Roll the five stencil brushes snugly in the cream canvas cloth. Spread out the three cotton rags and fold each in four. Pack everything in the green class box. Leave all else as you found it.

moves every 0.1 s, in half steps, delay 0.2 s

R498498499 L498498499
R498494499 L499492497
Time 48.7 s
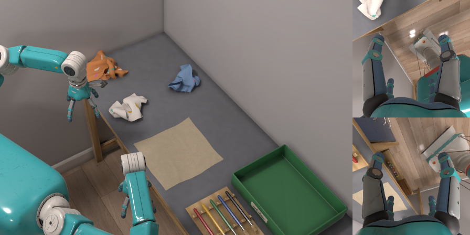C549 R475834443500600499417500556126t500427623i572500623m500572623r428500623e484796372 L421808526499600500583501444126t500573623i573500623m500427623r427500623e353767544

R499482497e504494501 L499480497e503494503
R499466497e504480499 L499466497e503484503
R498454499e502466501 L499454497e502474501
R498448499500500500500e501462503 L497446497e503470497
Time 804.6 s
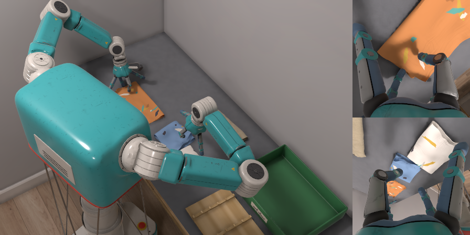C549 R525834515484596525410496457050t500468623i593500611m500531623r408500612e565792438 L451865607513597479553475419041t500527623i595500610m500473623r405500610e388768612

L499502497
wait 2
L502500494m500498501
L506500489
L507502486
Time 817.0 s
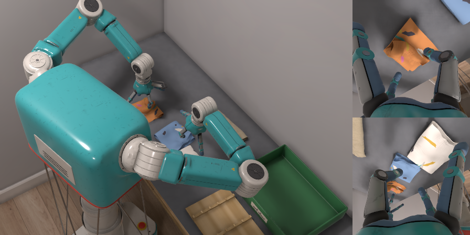C549 R525834515484596525410496457050t500468623i593500611m500531623r408500612e565792438 L473849574500600501555501416069t500541623i597500608m500459623r404500609e423756603

L491500514475500485500
L494498511483500488500
L496498505e484500505
Le496494501
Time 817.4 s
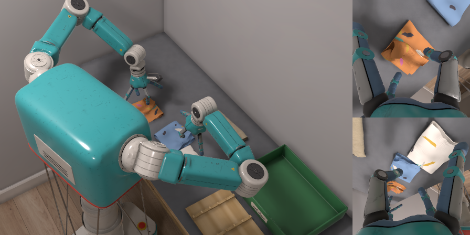C549 R525834515484596525410496457050t500468623i593500611m500531623r408500612e565792438 L472849577512598481553478418069t500541623i597500608m500459623r404500609e409760609

L501498498500500500500
hold
L500494500
L497498501
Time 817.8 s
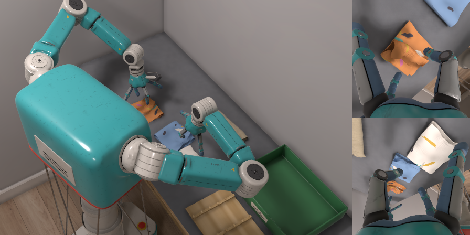C549 R525834515484596525410496457050t500468623i593500611m500531623r408500612e565793438 L472850577513597479553475419069t500541623i597500608m500459623r404500609e406761610

L499502508495500496500
L500506517489500494500
L500506523488500492500
L502508526486500491500
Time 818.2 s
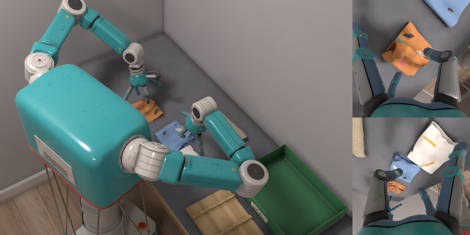C549 R525834515484596525410496457050t500468623i593500611m500531623r408500612e565792438 L472850579515596477553472420069t500541623i597500608m500459623r404500609e405761610

L503510527486500491500
L505512523486500491500
L506516513490500492500
L508520501496500494500
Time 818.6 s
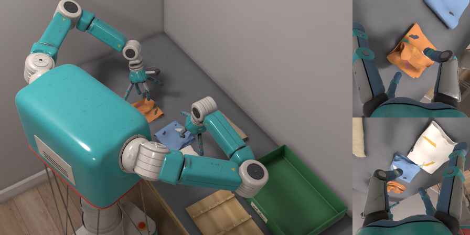C549 R525834515484596525410496457050t500468623i593500611m500531623r408500612e565792438 L473852584521592467550461423069t500541623i597500608m500459623r404500609e400767611

L510520489499500497500
L510518482
L512512479
L512506477
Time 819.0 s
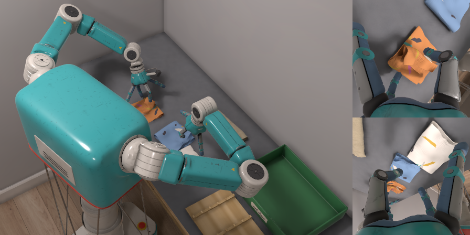C549 R525834515484596525410496457050t500468623i593500611m500531623r408500612e565792438 L475857583524590463549457424069t500541623i597500608m500459623r404500609e399773611

L513502475
L511502474
L512500472
L514500473
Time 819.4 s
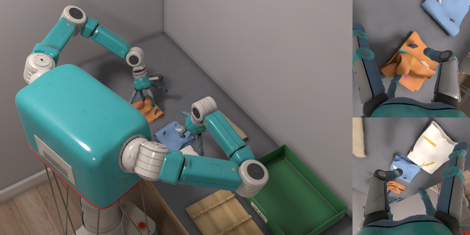C549 R525834515484596525410496457050t500468623i593500611m500531623r408500612e565792438 L478859578524590464549457424069t500541623i597500608m500459623r404500609e404774610

L512500472
L512498472
L511496474e521494495
L512498472e523494493
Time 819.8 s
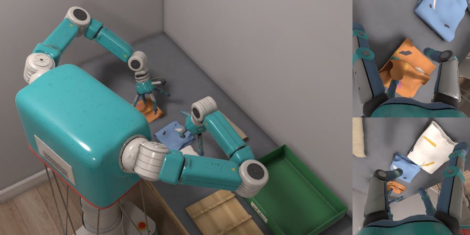C549 R525834515484596525410496457050t500468623i593500611m500531623r408500612e565792438 L481860573524590464549457424069t500541623i597500608m500459623r404500609e408775610

L514498473
L513498475
L515496475
L515496475
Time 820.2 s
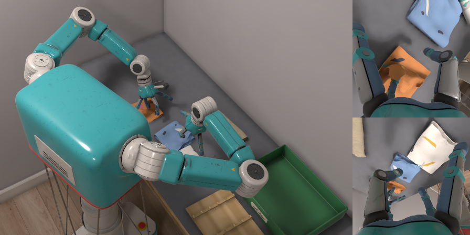C549 R525834515484596525410496457050t500468623i593500611m500531623r408500612e565793438 L484860567523590464549457424069t500541623i597500608m500459623r404500609e412774608

L515498475
L515498475
L515498475
L517498476
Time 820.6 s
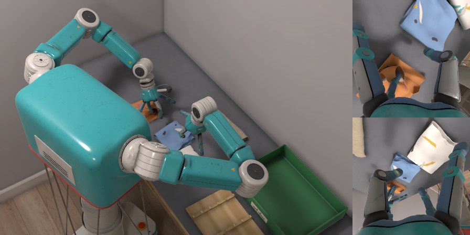C549 R525834515484596525410496457050t500468623i593500611m500531623r408500612e565793438 L487860562524590464549457424069t500541623i597500608m500459623r404500609e417774606

L517498476498500499500
L517496476
L516496478
L519494477
